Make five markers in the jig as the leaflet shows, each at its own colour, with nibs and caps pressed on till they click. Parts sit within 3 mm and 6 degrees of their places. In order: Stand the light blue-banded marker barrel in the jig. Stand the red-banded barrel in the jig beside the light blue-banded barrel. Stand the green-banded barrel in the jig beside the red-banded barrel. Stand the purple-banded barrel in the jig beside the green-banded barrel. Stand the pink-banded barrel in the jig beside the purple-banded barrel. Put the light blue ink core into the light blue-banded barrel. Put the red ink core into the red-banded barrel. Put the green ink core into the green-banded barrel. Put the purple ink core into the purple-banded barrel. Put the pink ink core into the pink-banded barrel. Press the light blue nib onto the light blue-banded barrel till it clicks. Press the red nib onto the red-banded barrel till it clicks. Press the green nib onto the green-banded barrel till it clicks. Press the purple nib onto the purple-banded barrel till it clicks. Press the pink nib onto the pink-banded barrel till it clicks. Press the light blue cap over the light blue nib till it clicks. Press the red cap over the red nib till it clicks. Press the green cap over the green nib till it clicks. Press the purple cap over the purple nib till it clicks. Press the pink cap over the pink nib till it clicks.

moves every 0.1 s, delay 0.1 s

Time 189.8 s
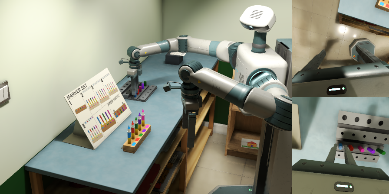C525 R481749792500600500536500593029e559678826 L539690566500600500496500600128e609640521

R501506500
hold
hold
R501499500500500501471
hold
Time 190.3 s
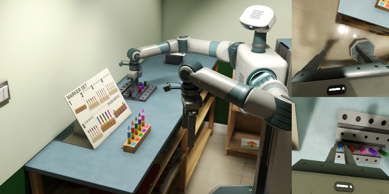C525 R481752792500600500536500593029e559679826 L539690566500600500496500600128e609640521

hold
hold
R501498500
R501491500
R501483498
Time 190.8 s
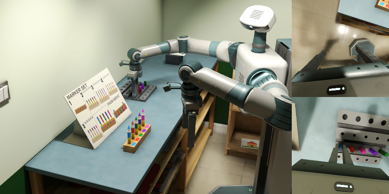C525 R481752792500600500536500593016e559679827 L539690566500600500496500600128e609640521

R500474488e493488496
R500470475
R499470457
R500473444
R499477436500500499500
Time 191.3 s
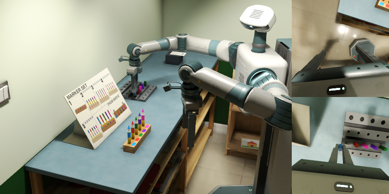C525 R480740780499600500536500593016e554674823 L539690566500600500496500600128e609640521

R499480433
R499482432
R500484433
R500484432
R499484432e468492459
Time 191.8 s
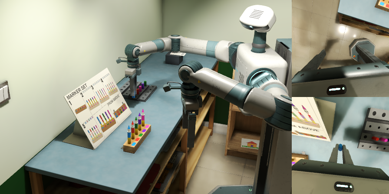C525 R480732750500600500536500593016e541673809 L539690566500600500496500600128e609640521

R499484432
R499485432
R499485433
R499485433
R499485433
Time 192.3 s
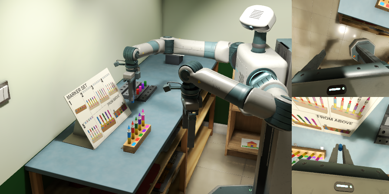C525 R479727724500600500536500593016e531670794 L539690566500600500496500600128e609640521

R500484432
R500484432
R500485433
R499485433
R499484433
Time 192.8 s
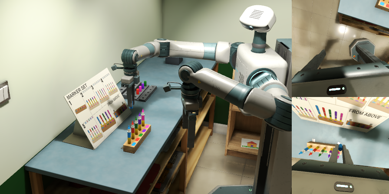C525 R479720691501600500536499593016e520665764 L539690566500600500496500600128e609640521

R499484433
R499486433
R499488432
R499490434
R500496440
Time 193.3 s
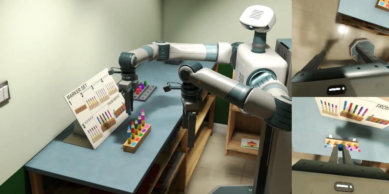C525 R478715664501600500536499593016e518661741 L539690566500600500496500600128e609640521

R500501450
R500508467
R500510483
R501509495
hold
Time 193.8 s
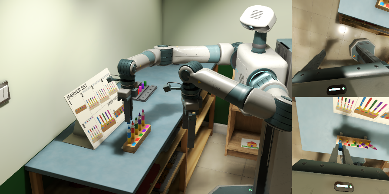C525 R478717647500600500536500593016e520660720 L539690566500600500496500600128e609639521

hold
hold
hold
hold
R501499502
hold
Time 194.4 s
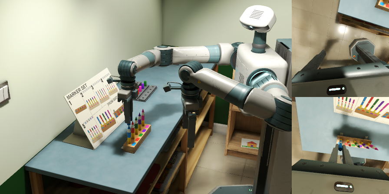C525 R478718647500600500536500593016e520661720 L539690566500600500496500600128e609640521

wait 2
R502505502
R502511502
R502517502
R501519501
R501518501
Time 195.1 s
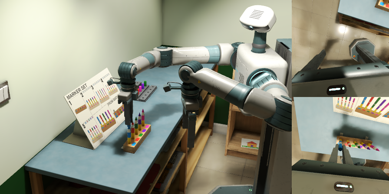C525 R478721647500600500536500593016e520663721 L539690566500600500496500600128e609640521

R501515501
R501512501
R501510502
R501509502
R501510502
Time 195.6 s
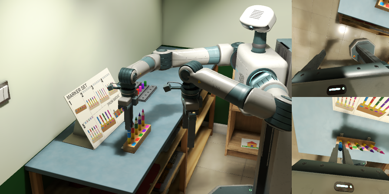C525 R478727647500600500536500593016e520666721 L539690566500600500496500600128e609639521

hold
hold
R501505501
R501501501
R501496501
R501492502
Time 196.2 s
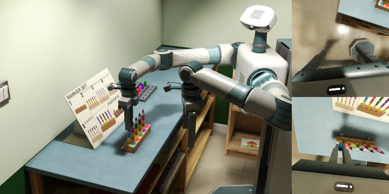C525 R478727647500600500536500593016e520666721 L539690566500600500496500600128e609640522

R502492502
hold
hold
hold
hold
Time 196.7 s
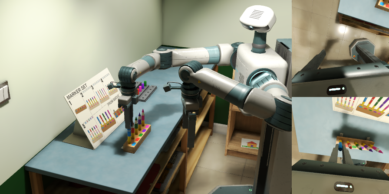C525 R478725647500600500536500593016e520665721 L539690566500600500496500600128e609640521

R501502501
R501505501
R501505501
R501503501500500500513
hold
hold
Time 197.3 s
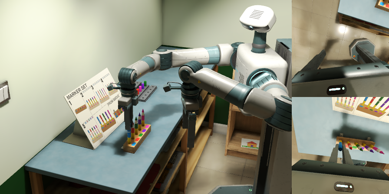C525 R478727647500600500536500593025e520666721 L539690566500600500496500600128e609640521

hold
R501497501
R501491501
R502481501
R503465505
R504453510
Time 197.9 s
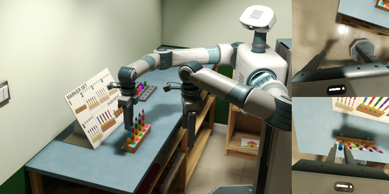C525 R478724647500600500536500593029e520664721 L539690566500600500496500600128e609640521

R506450523
R510457537
R513473551
R515489560e498491565
R514502566e500497568
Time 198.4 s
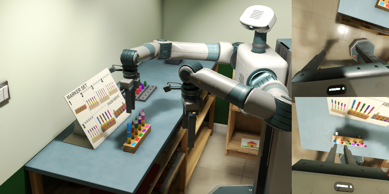C525 R481707658499600500536500593029e519655733 L539690566500600500496500600128e609640521

R513509568e503502567
R511513568
R508515567
R506515568
R505515568
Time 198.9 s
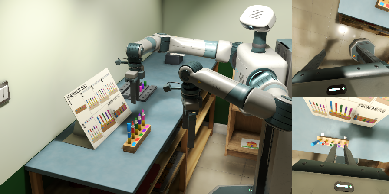C525 R485711689499600500536501593029e521657768 L539690566500600500496500600128e609640521

R504514569
R504515568
R503515568
R502514568
R502514568
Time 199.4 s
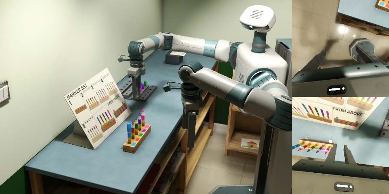C525 R486717715500600500536500593029e528661789 L539690566500600500496500600128e609640521

R502514567
R502514567
R501513568e530507540
R501514568e531505538
R501514568e531504535
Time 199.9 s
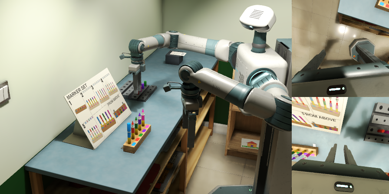C525 R486723744500600500536500593029e541666809 L539690566500600500496500600128e609640521

R501514567
R500514567
R500514567
R500515567
R500517567
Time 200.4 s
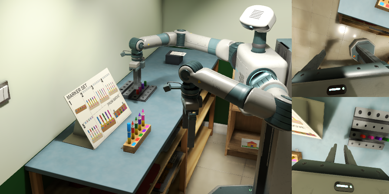C525 R485730776501600500536500593029e557668825 L539690566500600500496500600128e609640521

R500519564
R501522557
R501523546
R501521530
R501517516
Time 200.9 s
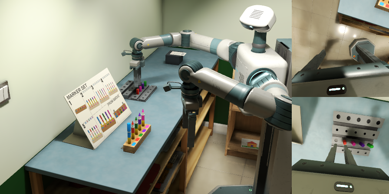C525 R485738799501600499536500593029e564671831 L539690566500600500496500600128e609640521

R501510506
hold
hold
hold
hold
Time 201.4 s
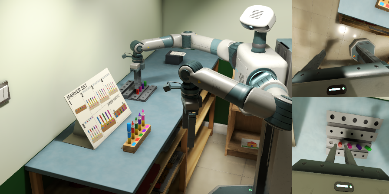C525 R485743803500600500536500593029e565673832 L539690566500600500496500600128e609640521

hold
R500499499
hold
R500499499
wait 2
R501505500
R501512500
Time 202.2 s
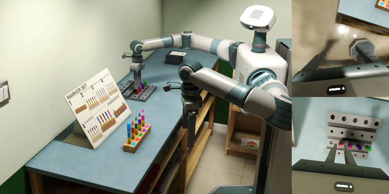C525 R484743803500600500536500593029e565673832 L539690566500600500496500600128e609640521

R501518500
R501520500
R501517500
R501512500
hold
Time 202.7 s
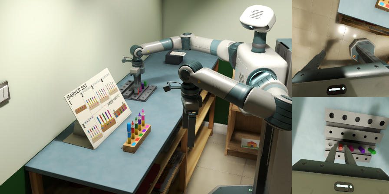C525 R484751803500600500536500593029e565676831 L539690566500600500496500600128e609640521

R501502500
hold
R501499500500500501471
R501499500
hold
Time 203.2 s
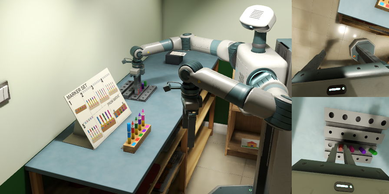C525 R484752803500600500536500593017e565676831 L539690566500600500496500600128e609640521

hold
R501498500
R501491500
R501483498
R500474488
R500470474
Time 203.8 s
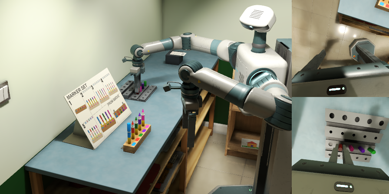C525 R484749803499600500536500593016e565675832 L539690566500600500496500600128e609640521

R499470457
R500473444
R499477436
R499480433
R500483432
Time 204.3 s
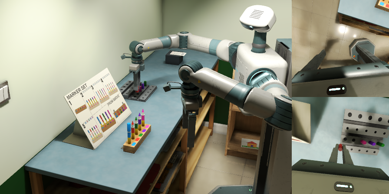C525 R484737782499600500536500593016e559672827 L539690566500600500496500600128e609640521

R499483432
R500484432e466492467
R499485432e466493464
R500485432e466494461
R499484432e467494459
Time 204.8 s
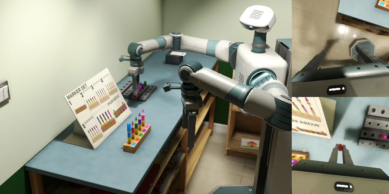C525 R483730749499600500536500593016e542670811 L539690566500600500496500600128e609640521

R499485433
R499485433
R499484433
R500484432
R500484432
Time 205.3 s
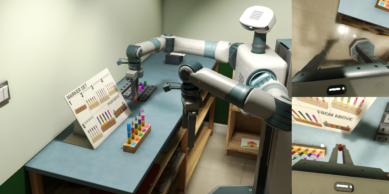C525 R483723720500600500536500593016e529666790 L539690566500600500496500600128e609640521

R500484432
R499485433499500500500
R499485433
R499485433
R499486433
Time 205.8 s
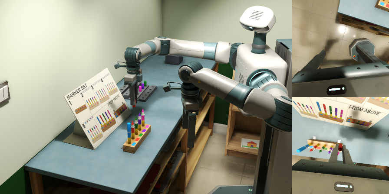C525 R482717690500600500536500593016e520662765 L539690566500600500496500600128e609640522

R499488433
R500490434
R500495440
R500501450
R500508467
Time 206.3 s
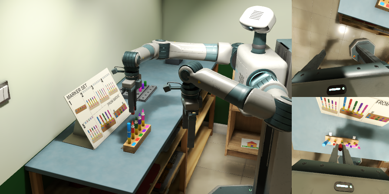C525 R482714664501600500536500593016e518659743 L539690566500600500496500600128e609640522

R500511483
R501509494
hold
hold
hold
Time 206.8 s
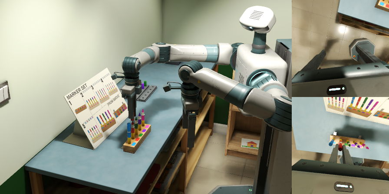C525 R482717657500600500536500593016e518661734 L539690566500600500496500600128e609640522

hold
hold
R501499502
R501499503
hold
hold
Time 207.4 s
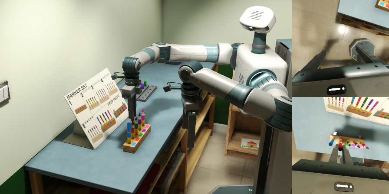C525 R482718658500600500536500593016e518661734 L539690566500600500496500600128e609640522

hold
R502505501
R502511502
R501517502
R501519502
R501518501
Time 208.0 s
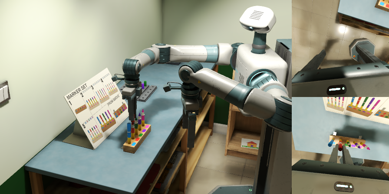C525 R482721658500600500536500593016e518663735 L539690566500600500496500600128e609640522

R501515501
R501512501
R501510501
R501509501
R501510501
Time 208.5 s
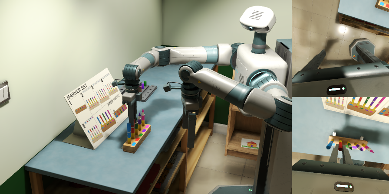C525 R482727658500600500536501593016e518666735 L539690566500600500496500600128e609640522

hold
hold
R501505502
R501500502
R501496502
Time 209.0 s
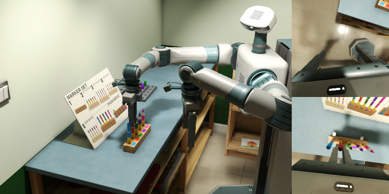C525 R482727658500600500536501593016e518666735 L539690566500600500496500600128e609640522

R501492501
R502492501
R502493501
hold
hold
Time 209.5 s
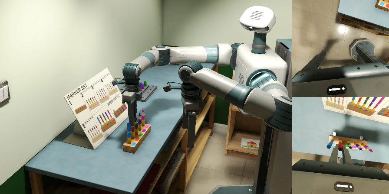C525 R482725658500600500536500593016e518665735 L539690566500600500496500600128e609640522

hold
hold
R501503501
R501506501
hold
R501502501500500500513
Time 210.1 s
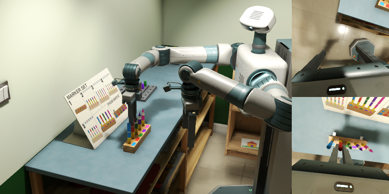C525 R482726658500600500536500593016e518666735 L539690566500600500496500600128e609640522

hold
hold
hold
R501498501
R501492501
R501482502
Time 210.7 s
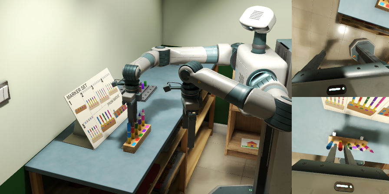C525 R482727658500600500536500593029e518666735 L539690566500600500496500600128e609640522

R501466505
R501453512
R499450525
R499457539
R497471553
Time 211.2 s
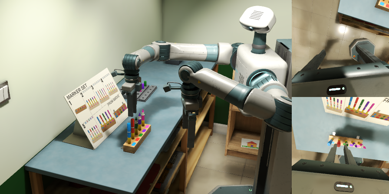C525 R482713661500600500536500593029e518658738 L539690566500600500496500600128e609640522

R497485562
R497498567
R499505568
R502509568
R504510568
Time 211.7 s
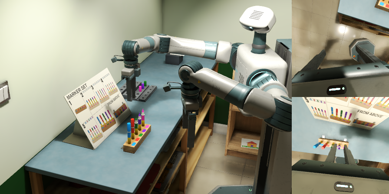C525 R480707690499600499536501593029e521657766 L539690566500600500496500600128e609640521

R506510567
R507511567
R508511567
R508511568
R508510568
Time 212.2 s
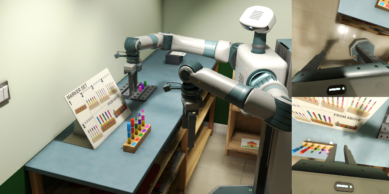C525 R482712718499600499536501593029e529661791 L539690566500600500496500600128e609640521

R509511568
R509511567
R510511567
R510510567e532505541
R510511567e533505539
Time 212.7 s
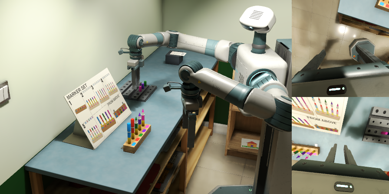C525 R484716745500600499536501593029e540665808 L539690566500600500496500600128e609640521

R510511567e534504536
R510512567e535504534
R510510567
R510510567
R511510567
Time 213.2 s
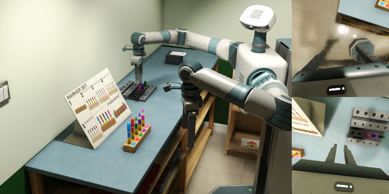C525 R488722777500600499536501593029e559667827 L539690566500600500496500600128e609640521

R511511566
R511511566
R510511566
R511512566
R511514566
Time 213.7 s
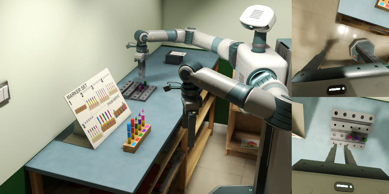C525 R492727805500600499536501593029e573669837 L539690566500600500496500600128e609640521

R511517564
R510521561
R508526552
R507529540
R505526524
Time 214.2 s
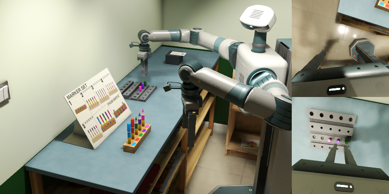C525 R496736831500600499536501593029e581671841 L539690566500600500496500600128e609640521

R503520512
hold
R501504501
hold
hold
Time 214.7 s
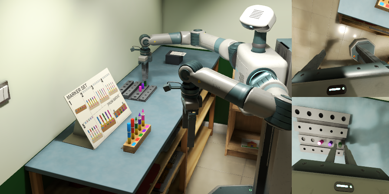C525 R496743836500600500536500593029e582673841 L539690566500600500496500600128e609640521

hold
hold
R501499499
R501499498
hold
hold
R500498499
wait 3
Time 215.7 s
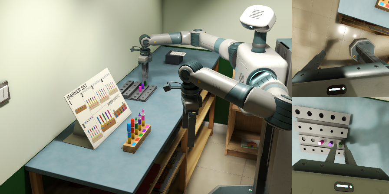C525 R496743836500600500536500593029e581673841 L539690566500600500496500600128e609640521

R501506500
R501512500
R502519500e498501499
R501520499e496503498
R501516500
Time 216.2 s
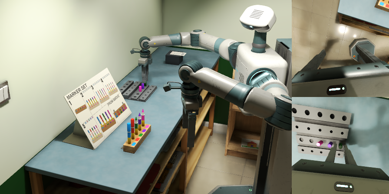C525 R496748836500600500536500593029e581673841 L539690566500600500496500600128e609640521

R501511500
R501506500
hold
hold
R501499500500500500471
